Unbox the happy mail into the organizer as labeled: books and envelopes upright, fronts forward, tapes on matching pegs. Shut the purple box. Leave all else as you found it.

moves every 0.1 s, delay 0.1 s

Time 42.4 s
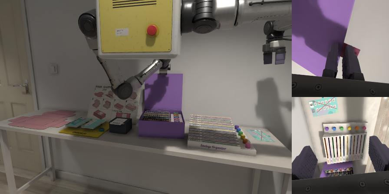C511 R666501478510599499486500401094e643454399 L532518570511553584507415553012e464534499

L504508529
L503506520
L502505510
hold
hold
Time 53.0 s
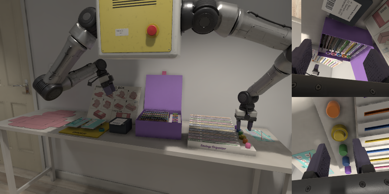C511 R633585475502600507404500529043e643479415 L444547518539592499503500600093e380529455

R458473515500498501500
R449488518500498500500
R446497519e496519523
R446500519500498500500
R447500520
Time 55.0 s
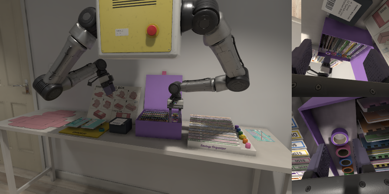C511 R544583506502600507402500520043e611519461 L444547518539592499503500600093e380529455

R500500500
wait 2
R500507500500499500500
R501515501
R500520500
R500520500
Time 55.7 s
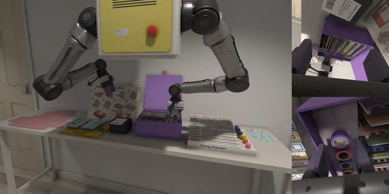C511 R544587506501600507402500519043e610520460 L444547518539592499503500600093e380529455

R500514500
R501506500
hold
R500500500
hold
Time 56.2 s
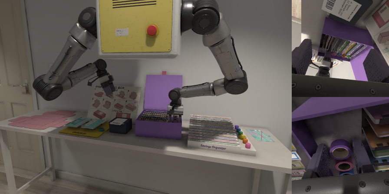C511 R544592506501600507402500519043e609522460 L444547518539592499503500600093e380529455

hold
R500500500500500500487
hold
hold
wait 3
R500496500
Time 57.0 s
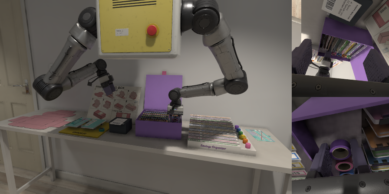C511 R544592506501600507402500519035e609522460 L444547518539592499503500600093e380529455

R500488500500500500494
R505478501
R513468501e518482501
R527470501
R544483503500501500500
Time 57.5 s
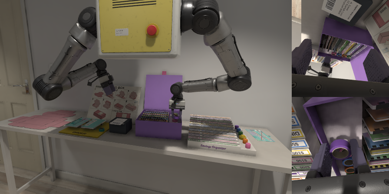C511 R550580507501600507402500519035e616515459 L444547518539592499503500600093e380529455

R554496503499502500500
R557499502499502500500
R557498503500502500500
R557498503500502500500e523476480
R557498503500502500500e520476482
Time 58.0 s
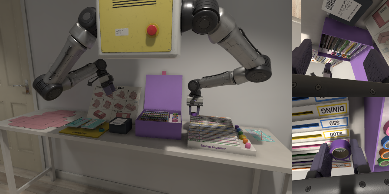C511 R580578508501600506403500522035e630503448 L444547518539592499503500600093e380529455

R556498503e517479483
R556498503500502500500e514481484
R556498503
R557498503501502500500
R556498503
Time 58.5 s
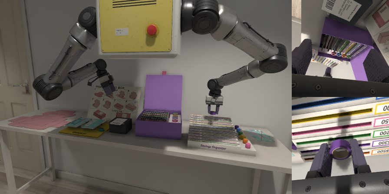C511 R611577510501600507403499525035e637493439 L444547518539592499503500600093e380529455

R556498503500502499500
R556499503
R553507503500501500500
R550519502500502500500
R538531502
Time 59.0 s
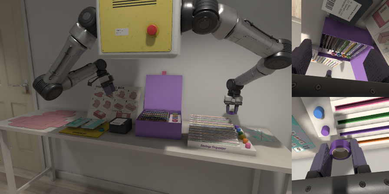C511 R640580511501600506404499528035e638492438 L444547518539592499503500600093e380529455

R521539501e488519517
R509536501
R502524501
R500513500
R500507499
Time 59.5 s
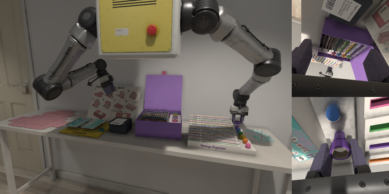C511 R646595511502600507404500529035e633500444 L444547518539592499503500600093e380529455

hold
hold
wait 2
R500504501
R500509500
R499515500
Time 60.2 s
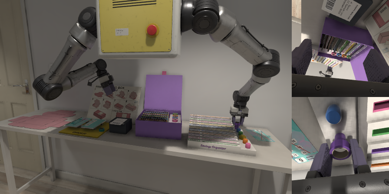C511 R646597512502600507404500529035e632501445 L444547518539592499503500600093e380529455

R500517500
R500513500
R500507499
hold
hold
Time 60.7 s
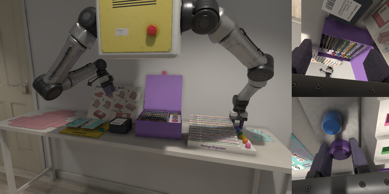C511 R646603511502600507404500529035e629505447 L444547518539592499503500600093e380529455

hold
R500500500500500500510
R500500500500500500508
hold
hold
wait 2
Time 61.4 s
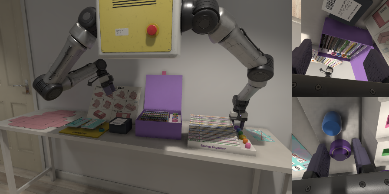C511 R646603511502600507404500529043e629505447 L444547518539592499503500600093e380529455

R500498501
R500492500
R501483500
R501468500
R498455500
R489450500
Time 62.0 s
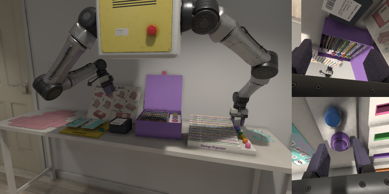C511 R646593511502600507404500529043e635497442 L444547518539592499503500600093e380529455

R477454501e515473486
R462467503500499500500e509482493
R450480503500498501500e503494499
R444493503500498501500e498504504
R443499503e495508509
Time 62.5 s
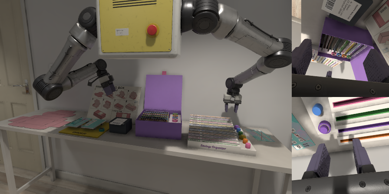C511 R628574512502600507404500527043e639490439 L444547518539592499503500600093e380529455

R442501503500498500500
R443501503
R443501502499498501500
R443501503499498501500
R444501503500498500500
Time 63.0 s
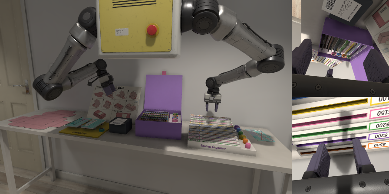C511 R597575514501600507403500524043e633498447 L444547518539592499503500600093e380529455

R444501503e483517523
R444501503500498500500e481517525
R443500503e477518526
R443500503500498500500
R445502503
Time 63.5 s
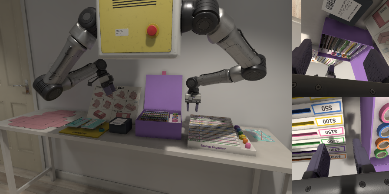C511 R567575515502600507402500521043e622508460 L444547518539592499503500600093e380529455

R450508503500499501500
R459513502500499501500
R476516500500499500500
R492515500
R500510500
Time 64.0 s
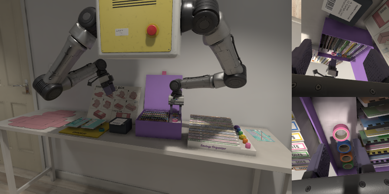C511 R546581517501600507402500519043e610516466 L444547518539592499503500600093e380529455

R500505500
R499502500
R500501500
hold
hold
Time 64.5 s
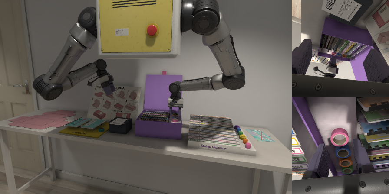C511 R546583517501600507402500519043e609517466 L444547518539592499503500600093e380529455

R500507500
R500515500e497502501
R500520499
R501519500
R501513499
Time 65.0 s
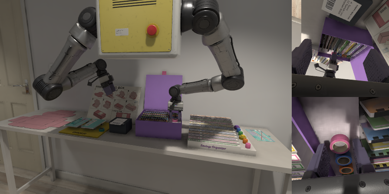C511 R546590516501600507402500519043e607519466 L444547518539592499503500600093e380529455

R500506500
hold
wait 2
R500500500500500500487
hold
hold
